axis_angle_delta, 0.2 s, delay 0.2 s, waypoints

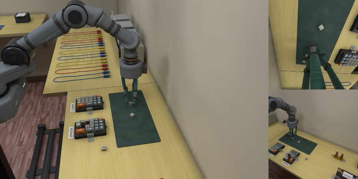R 630 82 37, 1 0 -100, -59 -80 0, 31. Base. Camera 486 -831 687, 14 83 -54, 98 -17 -1

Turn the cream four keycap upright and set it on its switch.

position: -0.1 0.4 -0.2; rotation: 0.88 -0.27 0.39 0.1
base: 0.0 -0.1 0.0
